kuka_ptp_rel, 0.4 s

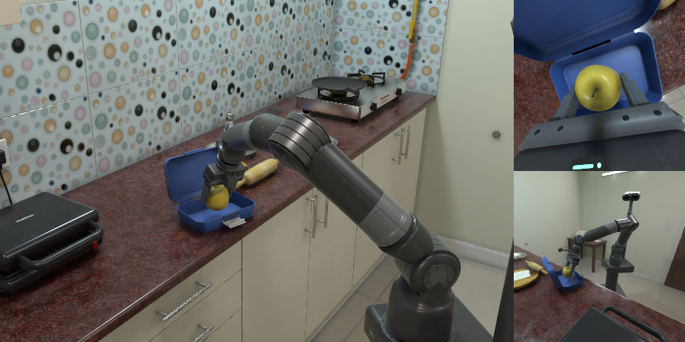R joints 2 44 -70 100 58 48 155, 463 -502 71, 22 -33 -92, -91 -41 -7, 73. Camera 660 1034 795, -19 -90 -38, -98 20 1

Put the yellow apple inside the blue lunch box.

PTP_REL {A1 1.68, A2 1.32, A3 3.14, A4 1.65, A5 2.92, A6 -3.16, A7 -2.61}
GRIP(93.2)
